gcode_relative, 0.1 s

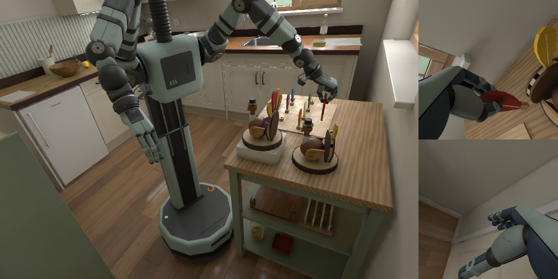R 453 -296 355, 0 0 -100, 100 0 0, 81, tips 13 -10 103, 18 89 104, 3 90 105, -11 90 102. L 540 411 268, -6 15 -99, -84 -54 -3, 3, tips 12 -28 104, 20 -43 105, 5 -45 105, -8 -35 47. Base. Camera 977 -443 699, -71 45 -55, 60 79 -11

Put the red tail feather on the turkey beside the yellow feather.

T2 G91 G1 X15.5 Y-6.5 Z-0.2 A-0.1 B-0.2 C0.4 S0.0
